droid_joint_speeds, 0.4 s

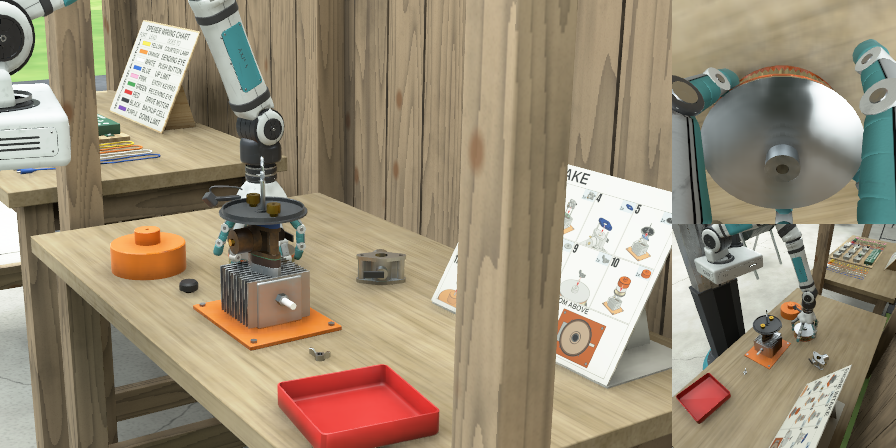R joints -23 58 99 1 23 -10, 536 203 774, 0 0 -100, 85 53 0, 120, tips 0 -71 147, 90 -29 145, 39 54 147, -39 54 147, -89 -29 146. Torso joints 762. Base. Camera 31 -1671 1395, 32 91 -28, 94 -33 0

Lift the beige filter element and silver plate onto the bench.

[0.00, 0.00, 0.00, -0.01, -0.01, 0.02, 0.23, 0.000, -0.034, 0.000, 0.000, 0.000, 0.000, 0.018, 0.021, 0.000, -0.016, 0.026, 0.000, 0.000, 0.000, 0.000, 0.000, 0.000, 0.000, 0.000]
